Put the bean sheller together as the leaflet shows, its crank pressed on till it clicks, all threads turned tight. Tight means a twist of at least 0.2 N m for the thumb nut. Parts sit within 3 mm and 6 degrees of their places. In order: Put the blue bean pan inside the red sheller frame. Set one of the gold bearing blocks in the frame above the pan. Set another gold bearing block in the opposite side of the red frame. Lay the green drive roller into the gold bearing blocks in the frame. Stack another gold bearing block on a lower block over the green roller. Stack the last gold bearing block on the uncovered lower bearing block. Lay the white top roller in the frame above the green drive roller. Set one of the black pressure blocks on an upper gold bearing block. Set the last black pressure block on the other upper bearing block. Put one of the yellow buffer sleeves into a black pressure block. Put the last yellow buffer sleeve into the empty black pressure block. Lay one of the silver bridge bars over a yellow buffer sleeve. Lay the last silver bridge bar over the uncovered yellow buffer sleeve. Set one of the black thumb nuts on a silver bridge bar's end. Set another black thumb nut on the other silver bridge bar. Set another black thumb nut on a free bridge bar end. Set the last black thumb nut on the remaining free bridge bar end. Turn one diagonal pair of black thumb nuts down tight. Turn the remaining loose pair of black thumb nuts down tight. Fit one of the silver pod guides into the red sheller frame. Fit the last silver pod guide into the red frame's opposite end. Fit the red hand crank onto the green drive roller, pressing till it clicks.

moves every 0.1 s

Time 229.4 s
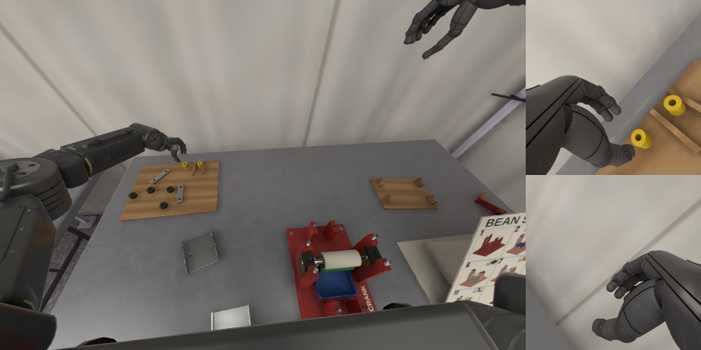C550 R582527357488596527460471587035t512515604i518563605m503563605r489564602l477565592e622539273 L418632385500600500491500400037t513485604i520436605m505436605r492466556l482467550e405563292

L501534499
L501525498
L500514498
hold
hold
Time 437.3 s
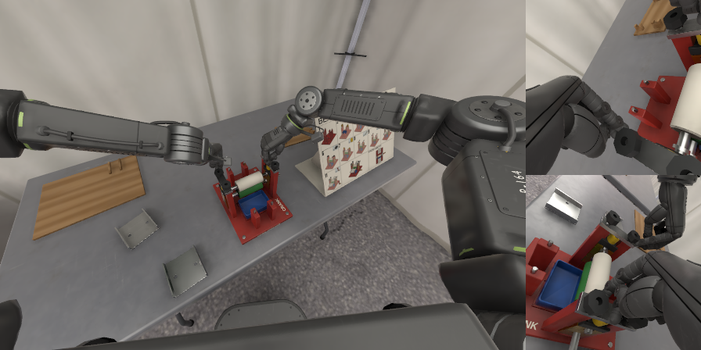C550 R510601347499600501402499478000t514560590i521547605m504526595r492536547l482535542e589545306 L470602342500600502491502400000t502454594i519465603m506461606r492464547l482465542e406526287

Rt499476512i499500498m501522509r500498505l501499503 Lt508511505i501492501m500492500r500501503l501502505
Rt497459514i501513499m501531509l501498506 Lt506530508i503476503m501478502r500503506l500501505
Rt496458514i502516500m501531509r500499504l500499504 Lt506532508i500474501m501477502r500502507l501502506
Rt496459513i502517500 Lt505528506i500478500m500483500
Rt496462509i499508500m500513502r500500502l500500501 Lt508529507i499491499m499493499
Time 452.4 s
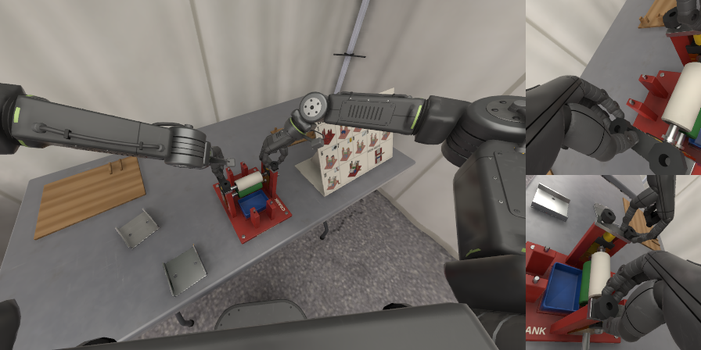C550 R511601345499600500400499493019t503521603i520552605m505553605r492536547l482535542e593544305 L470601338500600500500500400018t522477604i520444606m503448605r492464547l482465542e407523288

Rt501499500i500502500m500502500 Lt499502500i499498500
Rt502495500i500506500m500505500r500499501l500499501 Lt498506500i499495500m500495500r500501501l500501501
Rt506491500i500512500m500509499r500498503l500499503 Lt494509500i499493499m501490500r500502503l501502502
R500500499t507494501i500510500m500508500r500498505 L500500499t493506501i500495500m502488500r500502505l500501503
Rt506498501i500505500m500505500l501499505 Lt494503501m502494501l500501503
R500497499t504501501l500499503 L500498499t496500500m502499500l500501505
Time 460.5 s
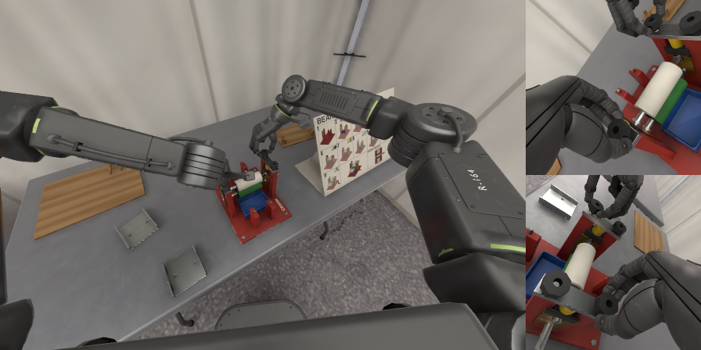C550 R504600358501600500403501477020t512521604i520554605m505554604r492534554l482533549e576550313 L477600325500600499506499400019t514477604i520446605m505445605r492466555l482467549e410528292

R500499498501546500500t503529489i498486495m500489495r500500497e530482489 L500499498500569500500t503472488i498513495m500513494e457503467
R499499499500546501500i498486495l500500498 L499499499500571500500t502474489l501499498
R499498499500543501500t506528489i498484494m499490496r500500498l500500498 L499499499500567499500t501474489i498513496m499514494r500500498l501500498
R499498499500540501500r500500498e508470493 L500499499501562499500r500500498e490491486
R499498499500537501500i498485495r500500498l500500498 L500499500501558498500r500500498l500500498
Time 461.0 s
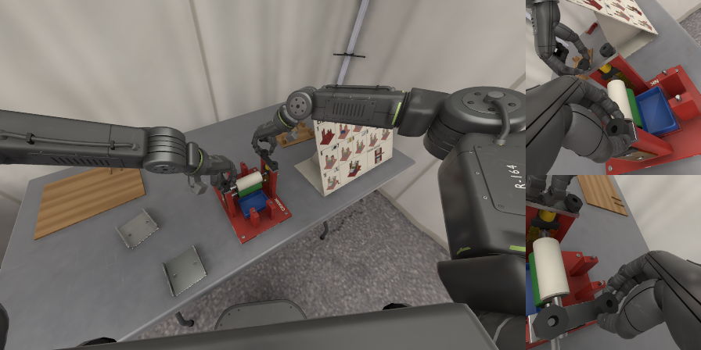C550 R504600358501600500407501536018t511523604i520553605m504552603r492533551l482533546e585542309 L477600325498600498424497435017t514475604i520447605m504445605r492466551l483467546e397527282

R499498498500536501500t506525490i498486495m500492497r500500498 L500499501501555498500t500476491r500500498l500500498
R499498498500537501500t505522493i498489497m500495499r499500498l500501498 L500499501501556498500t500478492i499511496m501512495r500500498
R499499498500541500500t505519494i498491497m500496499e483466497 L500499501500562498500t499480493i499510497m501511496r500500498l500499498e502543518
R499499499500545499500t506517495i499491497r500501498 L500499500500569498500t498482494i499508498m501508497r500499498
R499499499501548499500t506514497i499492498m501496499l500501499 L500499499499574498500t497484495i498507498m500507498e528532532
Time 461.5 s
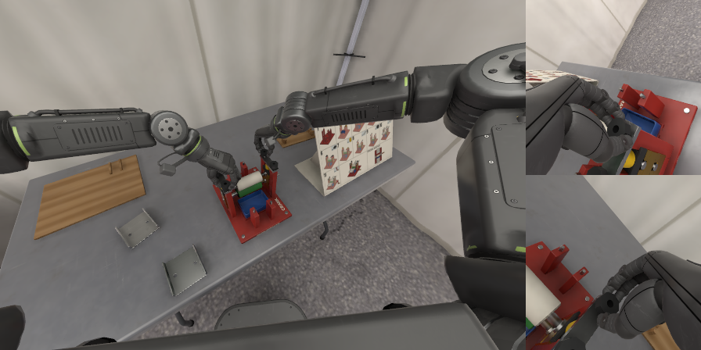C550 R504600358500600499434501576019t511523604i519554605m504554604r492534549l482534544e582529308 L477600325497600500400497501017t515476604i520447605m505446605r492466549l482466544e397538286

R499499500501544500500t503508498i500495499m500498499 L501499499499568497500t498490497i499504498m500505498
R498499499502531500500t500502500i499499500m500499500r500499501l500500501 L501498499499548497500t500498500i500501500m500501500r500501501l500501501
R499499499501518500500t499500500i500501500m499501500l500499501 L501499499499526498500t500501500i501500500m500500499
Rt500499500i499502500m500502500 L501499499t500501500i500499500m500499500
Rt502499500i500503500m500502500 Lt499501500i500498500m500498500
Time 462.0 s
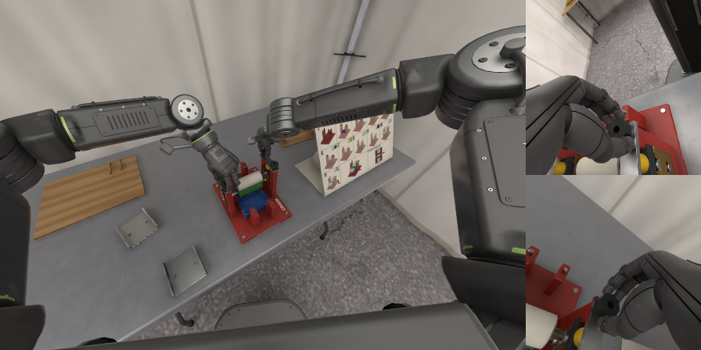C550 R504599358500600500470500595023t509520604i519556606m504555605r492533549l482534544e576525308 L477599325500600500419500559021t516479604i521445605m505445605r492467549l482467544e405544293

Rt502498500i500503500m500503500 Lt499502500i500497500m500497500
Rt502496500i500505500m500505501r500500501l500500501 Lt498504500i500495500m500495500r500500501l500500501
Rt502497500r500500502l500500502 Lt497504500r500500502l500500503
Rt502499500i500503500m501503501r500500504l500500503 Li499497500r500500504l501501503
R500499499m501501500 Lt498501500l500500504
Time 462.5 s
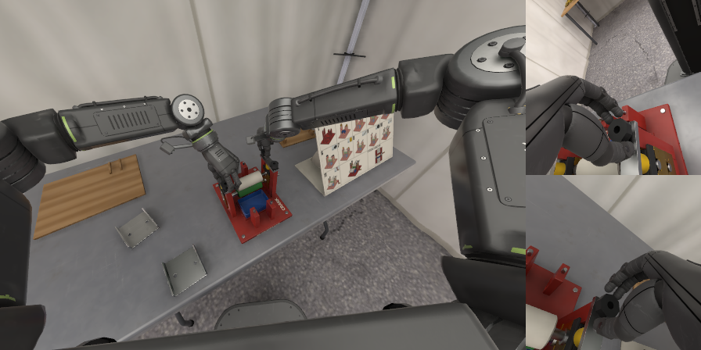C550 R504599358500600500471500596031t512517605i519561606m505561606r492533552l482534547e576525308 L477599325500600500419500559031t513483605i520440605m505440605r492467552l482468547e406544293

R500499499500494500500l500500502 L500499499500492500500i500499500
R500499499500480500500r500501503l501499503 L500499499500472500500i500499500r500500502l500499502
R500500499500466500500e515505497 L500499499500452500500t500499500e474487477
R500499498500456500500 L500499499500437500500
R500499498501453501500 L500499499500433500500r499499501l500500501
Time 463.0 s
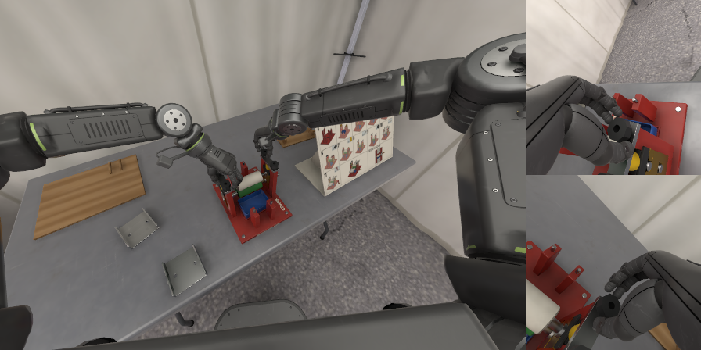C550 R504600358501600499439502579031t512517605i519561606m505561605r492534555l482533550e580527307 L477600325498600500401498513031t513483604i520439605m505439605r492467554l482467549e399541288

R501498500501455501500 L501499499501436499500e489458477
R501499500501458501500 L501498499501441499500
R501499500501461501500 L502498498500445499500r500500501e508455490
R501500499500462501500 L501498497500448498500e505481496
R500500499500463501500 L501499498500448498500
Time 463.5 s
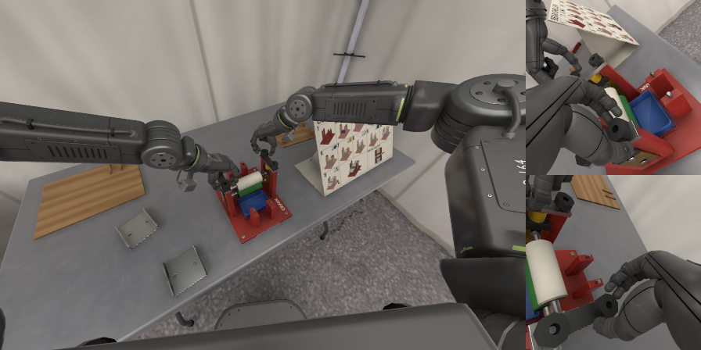C550 R504599358500600499406501535031t512517605i519561606m505561605r492534555l482533550e584538309 L477600325498600499421498439030t513482604i520439605m505439605r492466556l482467550e398525281

R500500499500460500500 L500498500501443499500
R499499499501456500500t500503500i500497500m500498500 L500498502502436499500t500498500i500502500m500501500
R500499498500452501500t500505500i501494500m500495500e471522512 L501497502502431499500t500495500i500504500m500504500
R500499498500452501500t500505500i500494500m500495500 L502497501502431499500i500504500e543496532
R500499498500462501500t500499500i500495500m500495500 L501498500502447500500t500495500i500504500m500504500
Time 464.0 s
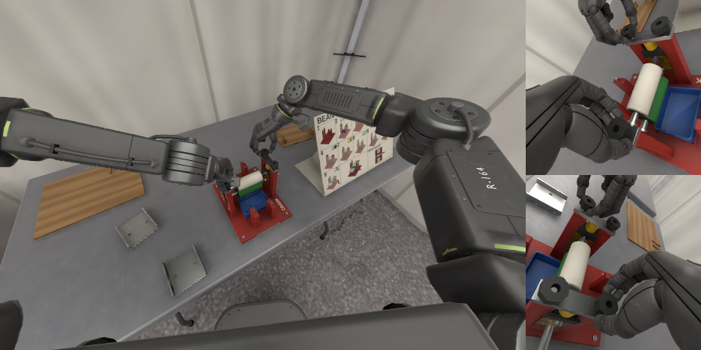C550 R504599358500600499403500476023t513520605i520556606m505556605r492534555l482533550e578548312 L477599325501600498495498400023t512479605i520443605m505443605r492466556l482467550e404527288

Rt500506499i500497499m500498499 Lt500499500i500504500m500504500
R500500499501503500500t501517495i499493497m500495497r500500498l500500498 L500499499501504501500t501490497i499503499m500503499r500500499l500500499
R500500499501525499500t501522493i499491496m500493496 L500500500500535501500t503479493i499507498m500507497r500500498l500500498e476502484
R500499499500540500500t501518495i499493498m500495498r500500497l501500498 L500500499500557500500t504470488i498512496m500511495r500500497l501500498
R499498499500547500500t501519494i499492498m500494498l501500498 L500499499500567500500l501500498e465499471
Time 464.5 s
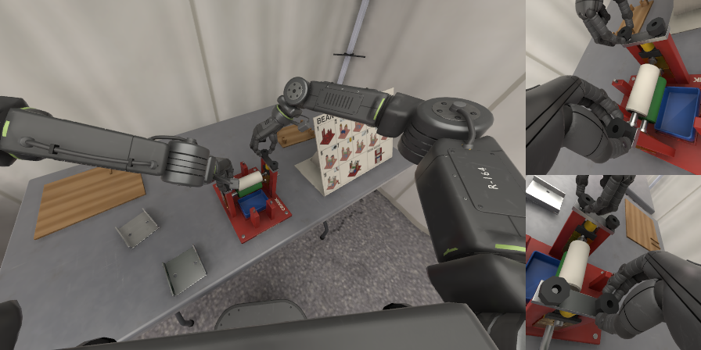C550 R504600358501600500400501491019t512522604i520554605m505554604r492534553l483533548e578548312 L477600325499600499474499403019t513477604i519445605m505445604r492467553l482467549e405526288

R499499499500546501500t502520493m499493497r500500498 L500499499500566499500i499513496m500512495r500500498l501500498
R499499499500542501500t503523492i498490497m499492497r500500498l500500498 L500499499501561499500r500500498
R499499499501539501500t504527489i498489496m499490496r500500498l500500498 L501499500501556499500t503473489r500500498l500500498e490503492
R499499499500538501500r499500498 L501499500501554499500r500500498l500500498
R499498500501538500500m500491496r499500498l500500498 L501499500501554498500t504475490i498512496r500500498
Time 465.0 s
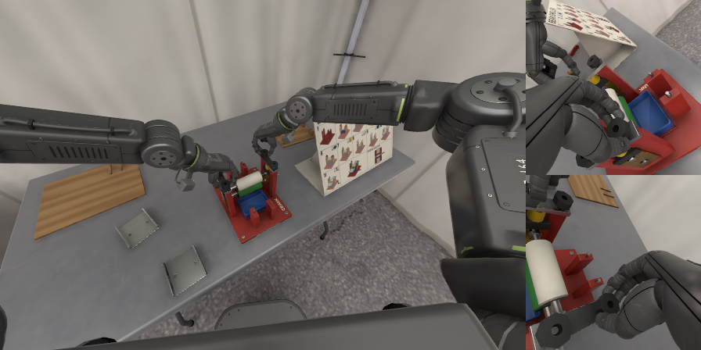C550 R504600358500600500411500546018t512523604i520553605m505554604r492534550l483533545e585537309 L477600325498600499412498453018t511476604i521446605m506445604r492467551l482467546e397527282

R500499500500540500500t504525490r500500498 L501499500500558498500t504476491i498510497m499510496r500500498l500499498
R500499499500543500500e484472498 L501499499500564498500t503477492m499509497r500499498
R500499500500547500500t504524492i498491497m500492497r500501499l500501499 L501499498500569499500t502478492i498509497m499508497l500499498
R500499500501549500500t504521493 L501499498499571499500t500480493i498509497m500507497e531527532
R500498500502541500500t502510498i499496499m500496499 L502499498499559499500t500491498i499505499m500503499
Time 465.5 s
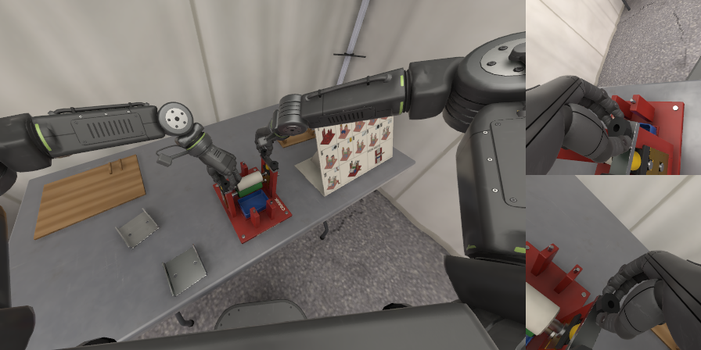C550 R504600358500600499454501589019t512523604i519553605m505554604r492534548l482534544e579526307 L477600326499600501407499537018t514476604i520445605m505445604r492466548l482466543e400542289

R500498500502528500500t501500500i501500500m500499500r500499500l500499501 L502499498499539499500t500501500i500501500m501500500r500501501l500500501
R500499500501505500500t500499500i501501500m500501500 L501499498499507499500t500501500i501499500m500499500
R500499499500482499500t501499500i500502500m500502500 L501499498500474500500t499501500i501498500m500498500e484495487
R500499499500464499500t501499500i500502500m500502500 L500499498500448501500t499501500i500498500m500497500
R500499499500454499500t501498500i500504500m500503500 L500499498500435501500t499502500i500497500m500496500e473476472
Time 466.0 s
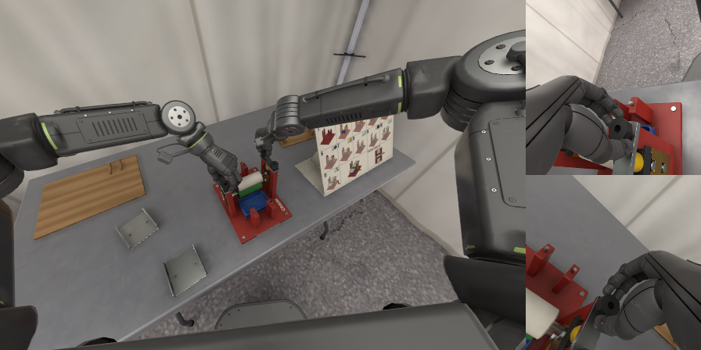C550 R504600358501600499447501585024t512519604i520555605m505557604r492533548l482533544e579526308 L477600325499600500404499526025t513480605i521443605m505443604r492467549l482466544e401543290

R500499499501453501500t500497499 L500499498500433500500t500504499i500497500r500500502l501501502
R501499500501456501500 L501499499501437499500t500503500i500497500m500497501e491458479
R501499501501459502500t500498500i500502500m500502500r500500503l501500501 L501498499501442498500r500500504l500501502
R501499500501461501500t500500501i500502500l501499502 L501498498500446498500t499500500e505468492
R501499499501462501500m500502501r500499503l500501503 L501498497500447498500m500499500r500499503l500500501e502492498
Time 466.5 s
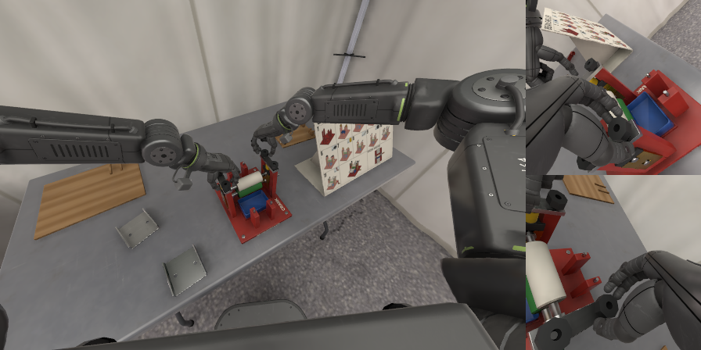C550 R504600358501600499409501541030t512517604i520559605m505560604r492533551l482532546e584536308 L477600325498600499416498446031t513483604i520439605m505440605r492467553l482467547e397528282

R500499498500461501500i500502501r500501504l500500503 L501499498500445499500r500499502l500500501
R500500499500457500500 L501498501501439499500l500500501
R500500499500454500500t501505500i500497500m500496500r500501503l500500503e477527511 L501498502502433499500t500496500i499504500m500505500r500500501l500500503
R500500499500451501500t501506500i500494500m500495500 L501498502502430499500t500495500i499505500e538498531
R500499498500455501500i500494500m500495500 L501498501503436500500m500505500
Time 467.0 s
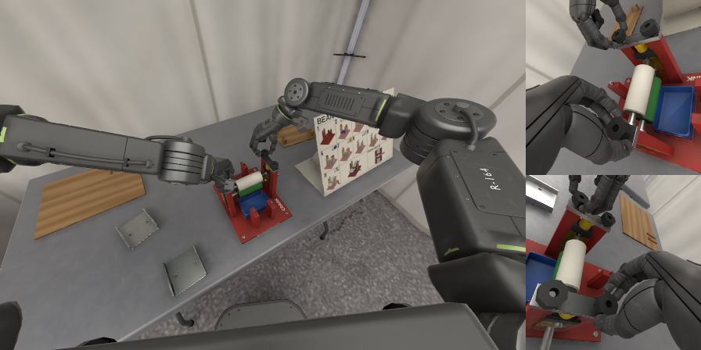C550 R504600358501600499401501483024t513521605i520557605m505557605r492534555l482533550e579548312 L477600325500600498485498401023t512479604i520443605m505443605r492466555l482467550e402530287

R500499498500468501500t500502500i499499500m500499500 L501498500502455500500t500496500i500504500m500504500
R500499498501488500500t500510497i499497498m500497498r500500499l500500499 L500498499502483501500t500499500i500501500m500501500e514495509
R499499499501512500500t501521493i498492497m500492496r500500498l501500498 L500499499500518500500t502487496i500506498m500507497r500500499l501500499
R499499499501532499500t502529488i498487495m499488494e523489493 L499499499500545501500t504476492i499510497m500512495r500500497l501500498e470501478
R499499499500544500500t502527489m499489495r500500497l501500498 L499499498500562500500t504472489i498513496m499514494
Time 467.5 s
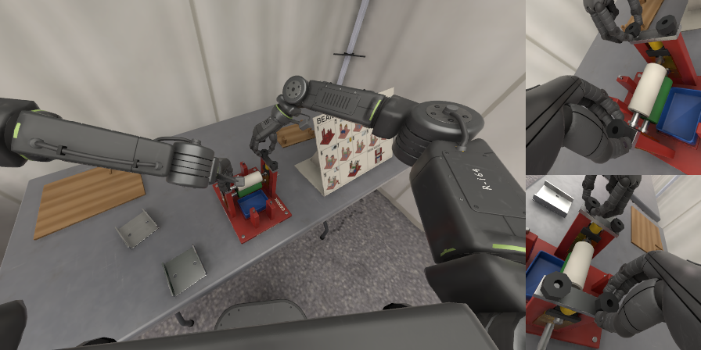C550 R504600358501600500401501483019t514523604i519555604m505555604r492534553l483533548e577549313 L477600325500600499484499401018t514477604i520447605m505445605r492466553l482467549e405528289

R499498499500547500500t502528489i499487496m499488496l501500498 L499499498500567500500i498510496l500500498e469498472
R499498499500545501500r500500498e519472490 L499499499500565499500t501473489i498512496m499515494r500500498l500500498
R499498499501542501500r500500498l500500498 L500499500501560499500t500475490r500500498e489496487
R499499499501540501500t502527489i498489497m500490496r500500498l500500498 L500499501501557498500m501515494r500500498l500500498e490513495
R499499499500539501500t502525490i498491497m501491496r500500498 L500499501501556498500t499477491i499512496m501514494r500500498
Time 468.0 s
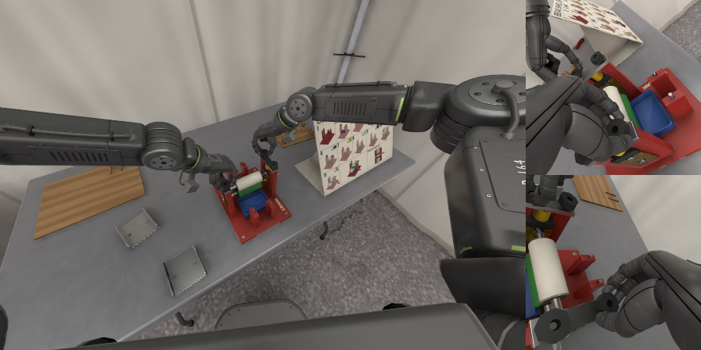C550 R504600358500600500409500542018t512523604i521554605m504554604r492533550l483533545e584538309 L477600325498600499415498447017t515476604i519447605m504446605r492467551l482467546e396528282

R499499499500540501500t502522492i498492498m501493497r499500498l500500498 L500499501501558498500t498479492i499510497m501511495r500500498l500499498
R499499499500543500500t503519494i498493498m501494498e486470497 L500499500500562498500t497481493i499508497m501510496r500499498
R499499499500546500500t504518494i498494498r500501499l500501499 L500499500500567498500t496484495i499506498m501508497l500499498
R499499500500549500500t505516495r500501499 L501499499499570498500t495486495e528529531
R499499500501546500500t503511497i499496499m500495498 L501499499499566498500t497491497i499504499m500505498
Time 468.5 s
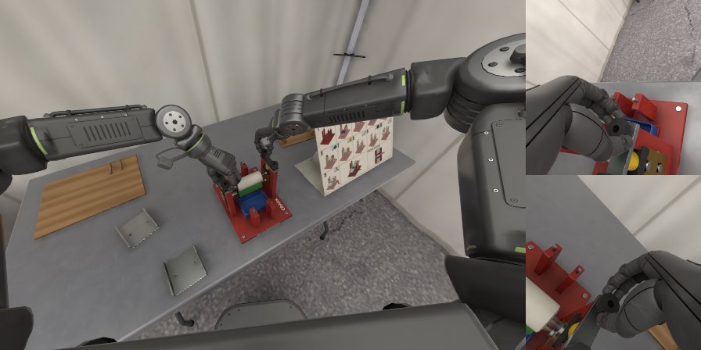C550 R504600358500600499449501586019t511523604i520554605m505555605r492534548l482534544e580527308 L477600325499600500405499530018t515476604i520446605m505445605r492466548l482465544e398542288

R499499500501533500500t500503500i500499500m500499500r500499500l500499500 L501499499499548499500t499498500i500501500m500502500l500500501
R499499500501519499500t499500500i500501500m500501500 Lt501500500i500499500m499500500
Rt500499500i500502500m500502500 L501499499500512500500t500501500i500499500m500499500
Rt501499500i500503500m500502500 Lt499501500i500498500m500498500
Rt501499500i500503500m500503500 Lt499502500i500497500m500497500
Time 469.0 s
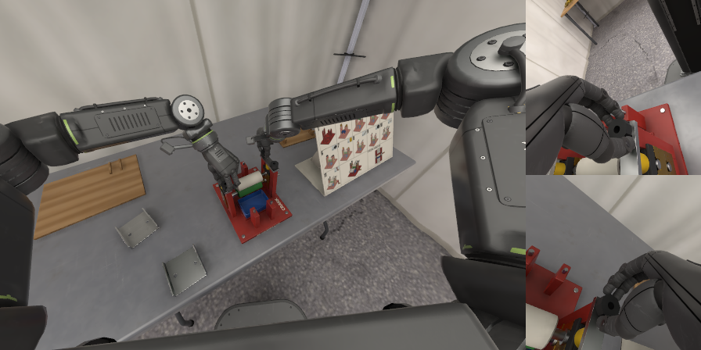C550 R504600358500600499470500595025t510520605i520557605m505558605r492533548l482533544e576525308 L477600325500600500420500560022t516479604i520444605m505444605r492466548l482465545e405545293

Rt502496499i500504500m500504500r500500501l500500501 Lt498504500i500495500m500495500r500500502l500500501
R501499499t503496499m500503500r500500503l500500503 Lt497504500r500500503l500501503
Rt503497500i500503500r500501506
Rt501500500r500501504l500501503 Lt498501500l500500502
Rr500500503l500500503 Lr499500502l500500501
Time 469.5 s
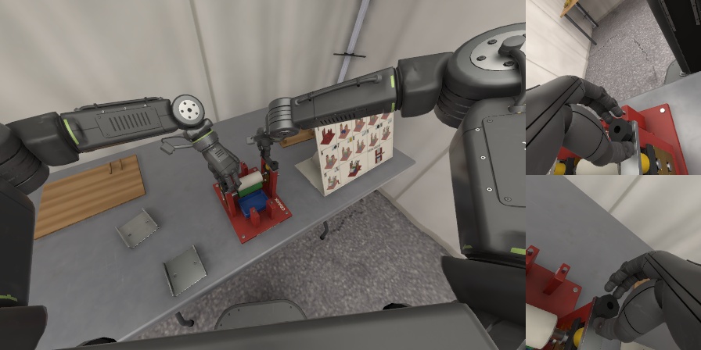C550 R504599358500600500470501595031t512517604i520561605m505561605r492534553l482533548e575525308 L477600325500600500420500560031t513483604i520440605m505439605r492466552l482466547e406545293

Rt500501500r500500502l500500502 Ll500500501
R501500499l501500502 Li500499500l500500501
Lr500500502l500500501
hold
Lr500500502
Ll501500501
L500499499500499500500
R500499499500490501500 L500499499500484500500
